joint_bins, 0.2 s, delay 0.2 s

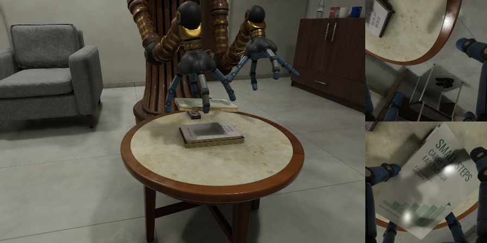R joints -14 39 4 79 3 -111 15, 793 -64 548, 9 12 -99, 99 -6 9, 128, tips 0 -77 179, 115 0 177, 0 70 179, -115 0 177. L joints -4 13 4 123 -1 -107 -3, 676 240 579, 47 0 -88, -88 4 -47, 156, tips 0 88 179, 146 0 157, 0 -88 179, -146 0 157. Torso joints 14. Camera 1562 -292 813, -90 19 -38, 21 98 -1

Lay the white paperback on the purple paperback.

129 128 129 111 130 138 125 148 128 128 128 128 128 128 128 128 128 128 128 128 128 128 128 128 128 128 128 204 128 128 128 128 128 128 128 128 128 128 128 128 128
